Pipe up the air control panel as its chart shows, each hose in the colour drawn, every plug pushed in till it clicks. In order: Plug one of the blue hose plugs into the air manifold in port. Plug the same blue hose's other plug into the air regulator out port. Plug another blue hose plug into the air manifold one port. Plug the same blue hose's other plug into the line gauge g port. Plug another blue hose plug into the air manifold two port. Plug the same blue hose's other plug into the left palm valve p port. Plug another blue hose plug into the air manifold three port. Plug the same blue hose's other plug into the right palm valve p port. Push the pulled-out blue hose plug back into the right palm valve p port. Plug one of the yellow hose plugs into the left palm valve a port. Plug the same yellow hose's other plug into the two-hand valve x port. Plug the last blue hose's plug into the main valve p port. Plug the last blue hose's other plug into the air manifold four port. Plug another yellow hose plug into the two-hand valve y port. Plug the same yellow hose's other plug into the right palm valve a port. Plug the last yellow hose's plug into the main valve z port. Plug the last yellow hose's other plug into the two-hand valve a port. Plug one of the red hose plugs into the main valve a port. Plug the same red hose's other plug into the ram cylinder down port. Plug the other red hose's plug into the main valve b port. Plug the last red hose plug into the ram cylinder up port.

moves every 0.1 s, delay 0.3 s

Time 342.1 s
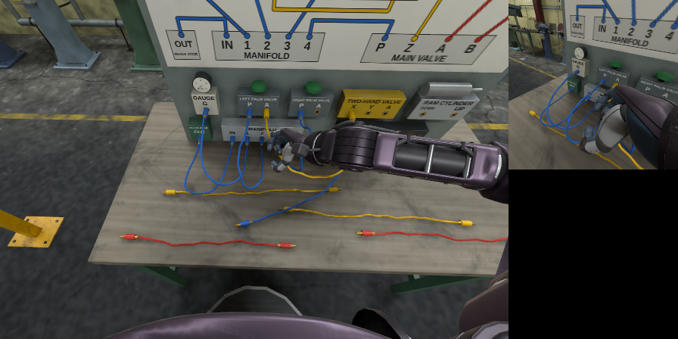C556 R507604328443582494486497599018t514518591i514560592m505536562r492534556l482533550e599564283 E502556

hold
hold
hold
hold
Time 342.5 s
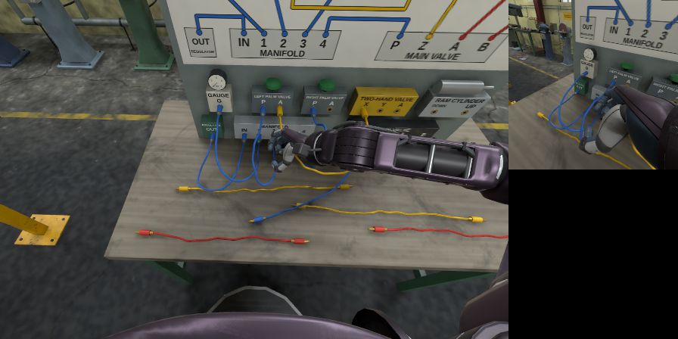C556 R507605328443582494486497599018t514518591i514560592m505536562r492534556l482533550e599564283 E502556

hold
hold
R505518490
R510537480500499500500
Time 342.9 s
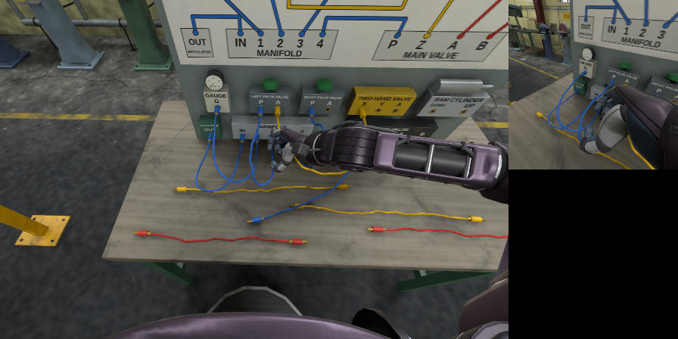C556 R506605328443582494486497599018t514518591i514560592m505536562r492534556l482533550e598564283 E502556

R512548476
R511549478500499500500
R509551482500499500500
R507553485e500524484
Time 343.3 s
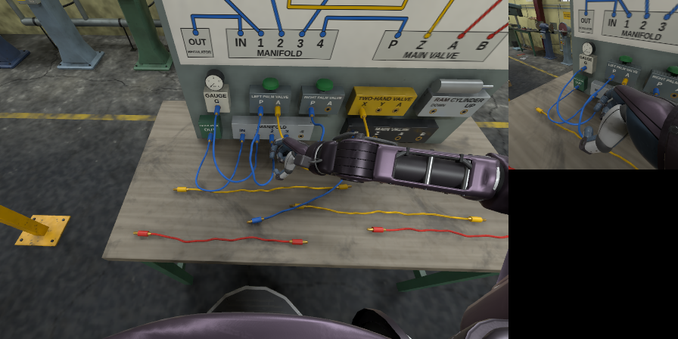C556 R508611324443582494485497599018t514518591i514560592m505536562r492534556l482533550e600568279 E502556

R505553487500499500500
R501551489
R493545491
R485537492500499500500
